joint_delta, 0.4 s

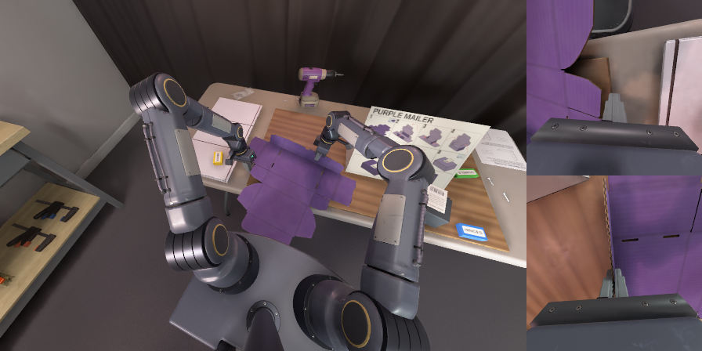R joints -8 77 22 47 -39 68 -54, 625 0 67, -3 9 -100, -100 7 4, 2. L joints 26 46 8 98 -18 37 -11, 459 281 30, -2 -26 -97, 7 96 -26, 0. Torso joints 502. Base. Camera 37 29 761, 48 20 -85, 39 -92 0

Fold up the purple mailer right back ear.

R486516489481493509507498 L461477498529504497538501
